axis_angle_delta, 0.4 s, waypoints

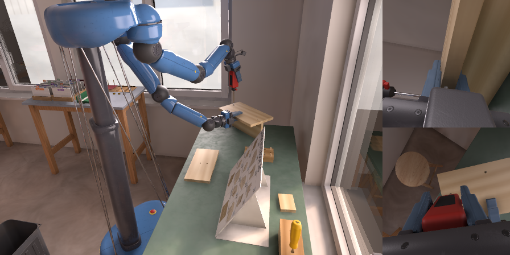R 708 72 1113, 34 1 -94, 3 -100 0, 46. L 646 -52 933, 100 7 -1, -1 -1 -100, 19. Base. Camera -265 -1304 1648, 38 81 -46, 89 -45 -6

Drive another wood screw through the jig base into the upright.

right position: 0.0 0.0 -1.8; rotation: -0.25 0.00 -0.97 0.4; gripper: 3.6
left position: 0.1 0.0 0.0; rotation: -0.83 -0.47 0.32 1.0; gripper: 0.0
base: 0.0 0.0 0.1
